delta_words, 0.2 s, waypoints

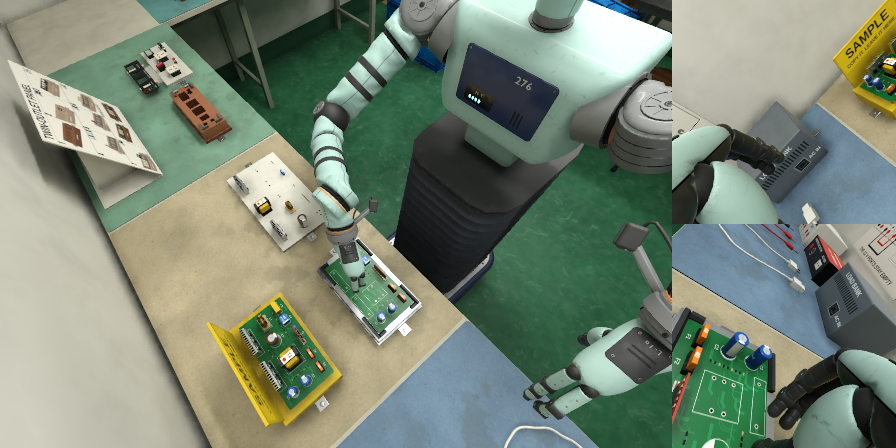R 0 682 241, 3 100 -3, 19 -4 -98, 19, tips 13 23 105, 17 55 106, 4 55 105. L 235 421 31, 0 100 0, 78 0 63, 81, tips 13 10 103, 18 -89 104, 3 -90 105. Base. Camera 767, -6 87 48, 100 7 0

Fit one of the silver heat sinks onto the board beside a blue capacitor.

R left 29 down 1 away 22 cw 9 close 1t500500500i500500500m500500500 L right 0 B500500500
